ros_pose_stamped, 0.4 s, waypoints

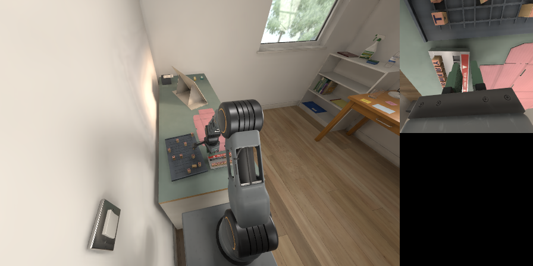R 486 -13 68, 0 0 -100, 98 21 0, 21. Base. Head -11 46. Camera 19 150 746, 68 -14 -72, -20 -98 0
pose: {position: {x: 0.4865, y: -0.0129, z: 0.0684}, orientation: {x: 0.630, y: 0.777, z: 0.000, w: 0.002}}
gripper: {position: 0.0210}
base: {forward: 0.0000, left: 0.0000, turn_left: 0.000}
head: {pan: -0.201, tilt: 0.800}

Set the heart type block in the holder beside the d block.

pose: {position: {x: 0.5159, y: 0.0852, z: 0.0548}, orientation: {x: 0.529, y: 0.849, z: -0.001, w: 0.001}}
base: {forward: -0.0001, left: 0.0000, turn_left: 0.000}
head: {pan: -0.202, tilt: 0.798}
